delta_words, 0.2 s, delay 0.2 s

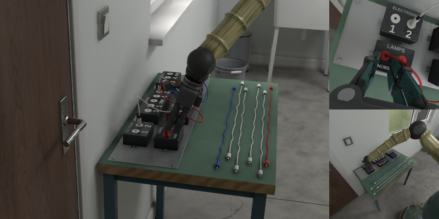R 48 719 1521, -32 94 8, 21 -1 98, 28. Camera 802, 1 40 92, 100 -2 0

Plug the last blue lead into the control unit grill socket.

R right 18 up 75 near 5 tipnear 3 cw 2 tipright 2
